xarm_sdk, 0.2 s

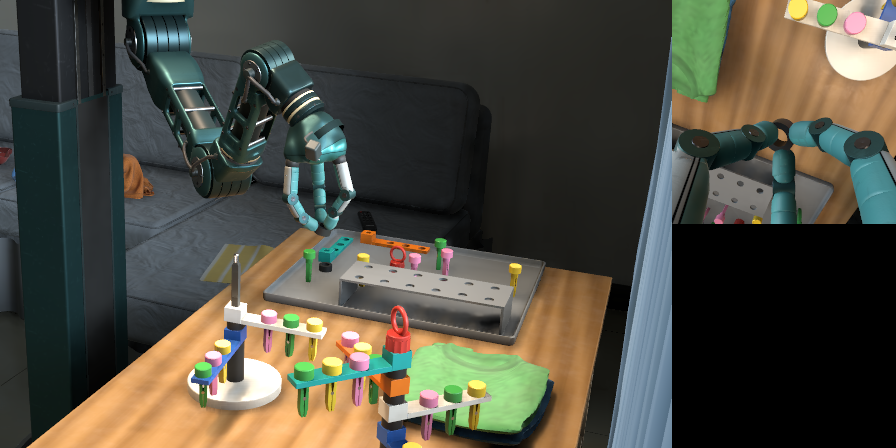R 529 -334 243, 14 -5 -99, -97 19 -15, 13, tips 0 -14 151, 12 7 151, -14 8 151. Base. Camera 965 -1640 702, -28 90 -32, 95 31 5
arm.set_servo_cartesian([528.8, -334.3, 242.7, -171.5, -1.4, -101.4])
arm.set_gripper_position(75)
arm.move_thumb(0.0, -14.5, 151.3)
arm.move_index(12.0, 6.9, 151.2)
arm.move_middle(-13.9, 8.0, 151.3)
base.move(0.0, 0.0, 0.0)

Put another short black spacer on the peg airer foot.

arm.set_servo_cartesian([498.7, -380.7, 248.1, -171.5, -1.4, -105.5])
arm.set_gripper_position(0)
arm.move_thumb(0.0, -6.0, 146.8)
arm.move_index(7.9, 0.9, 148.8)
arm.move_middle(-8.8, 1.5, 148.0)
base.move(0.1, 0.0, 0.0)
